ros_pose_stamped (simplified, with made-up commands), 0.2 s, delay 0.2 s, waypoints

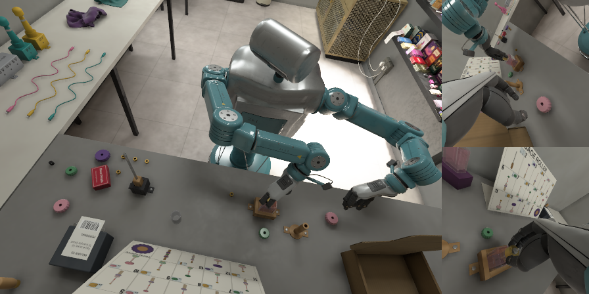R 537 50 104, 0 0 -100, 64 -76 0, 18, tips 12 30 124, 24 62 125, 6 64 125. L 513 329 127, 30 7 -95, -17 99 2, 17, tips 15 -24 124, 15 -69 125, 7 -43 74. Base. Camera 840 -156 806, -57 0 -82, -16 98 10
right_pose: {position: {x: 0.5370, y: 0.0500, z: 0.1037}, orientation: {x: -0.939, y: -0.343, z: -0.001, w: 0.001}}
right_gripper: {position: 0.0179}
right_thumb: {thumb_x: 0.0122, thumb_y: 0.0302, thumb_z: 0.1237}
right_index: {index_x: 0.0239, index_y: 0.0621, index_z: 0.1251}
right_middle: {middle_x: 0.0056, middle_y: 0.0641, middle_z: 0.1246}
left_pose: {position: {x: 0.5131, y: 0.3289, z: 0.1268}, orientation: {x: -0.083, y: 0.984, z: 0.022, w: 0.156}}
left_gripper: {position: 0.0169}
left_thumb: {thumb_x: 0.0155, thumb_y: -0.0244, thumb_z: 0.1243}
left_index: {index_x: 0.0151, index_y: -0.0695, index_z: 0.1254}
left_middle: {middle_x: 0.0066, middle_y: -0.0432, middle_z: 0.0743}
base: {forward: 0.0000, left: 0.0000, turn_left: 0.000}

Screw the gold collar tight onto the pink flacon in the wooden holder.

right_pose: {position: {x: 0.5370, y: 0.0499, z: 0.1039}, orientation: {x: -0.950, y: -0.313, z: -0.001, w: 0.000}}
right_gripper: {position: 0.0030}
right_thumb: {thumb_x: 0.0213, thumb_y: 0.0553, thumb_z: 0.1147}
right_index: {index_x: 0.0217, index_y: 0.0501, index_z: 0.1203}
right_middle: {middle_x: 0.0057, middle_y: 0.0534, middle_z: 0.1203}
left_pose: {position: {x: 0.5129, y: 0.3288, z: 0.1271}, orientation: {x: -0.083, y: 0.984, z: 0.022, w: 0.156}}
left_gripper: {position: 0.0173}
left_thumb: {thumb_x: 0.0157, thumb_y: -0.0244, thumb_z: 0.1243}
left_index: {index_x: 0.0155, index_y: -0.0693, index_z: 0.1252}
left_middle: {middle_x: 0.0066, middle_y: -0.0433, middle_z: 0.0741}
base: {forward: -0.0001, left: 0.0001, turn_left: 0.000}
